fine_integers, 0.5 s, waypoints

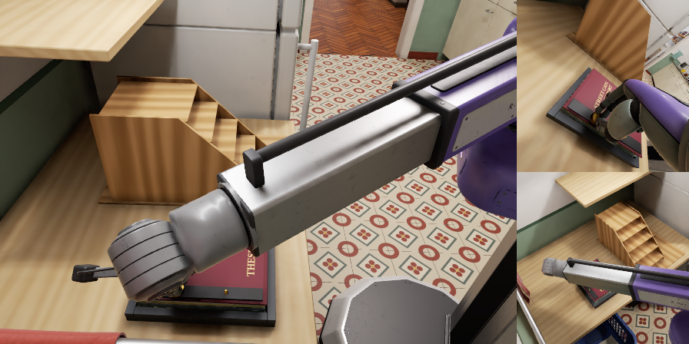R 528 494 66, 0 0 -100, 36 -93 0, 5, tips 12 38 120, 23 58 121, 6 58 121, -8 28 64, -17 31 56. Base. Camera 288 774 576, 29 -73 -62, -92 -40 4
52778,49388,6636,-30860,-5672,-74,514,1204,3788,11972,2310,5785,12104,624,5817,12126,-801,2837,6446,-1720,3117,5628,0,0,0

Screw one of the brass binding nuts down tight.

52946,49373,6353,-31410,-990,9,0,1705,4848,11588,2221,5678,12083,603,5342,11914,-812,2841,6332,-1681,3119,5675,1,-5,-2
